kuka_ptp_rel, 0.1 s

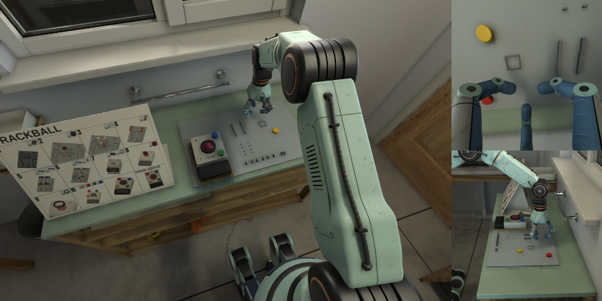R joints 10 48 65 3 57 -65, 596 -113 53, -1 1 -100, 59 80 0, 38, tips 0 -27 132, 24 13 132, -24 13 132. Torso joints 172. Base. Head -17 57. Camera 46 189 698, 52 -16 -84, -30 -95 0

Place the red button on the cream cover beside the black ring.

PTP_REL {A1 1.68, A2 2.88, A3 -5.20, A4 0.30, A5 2.37, A6 -5.58}
GRIP(38.5)
